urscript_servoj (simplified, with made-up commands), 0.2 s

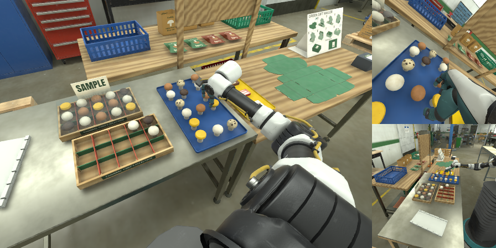R joints 8 59 90 43 -63 27, 469 -585 933, 0 0 -100, 91 -41 0, 42, tips 15 8 124, 15 86 126, 7 44 74, -10 40 66, -22 39 59. Torso joints 369. Base. Head -43 46. Camera 61 -61 1471, 49 -47 -73, -68 -73 1
servoj([0.1401, 1.0313, 1.5647, 0.7501, -1.0925, 0.4691])
rq_move(145)
set_thumb([0.015, 0.008, 0.124])
set_index([0.015, 0.086, 0.126])
set_middle([0.007, 0.044, 0.074])
set_ring([-0.010, 0.040, 0.066])
set_little([-0.022, 0.039, 0.059])
set_torso([0.369])
set_base([0.000, 0.000, 0.0000])
set_head([-0.7509, 0.8004])

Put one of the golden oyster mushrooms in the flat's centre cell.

servoj([0.1676, 1.0405, 1.4579, 0.7542, -1.0626, 0.4624])
set_ring([-0.010, 0.040, 0.065])
set_little([-0.021, 0.040, 0.059])
set_head([-0.7483, 0.7998])
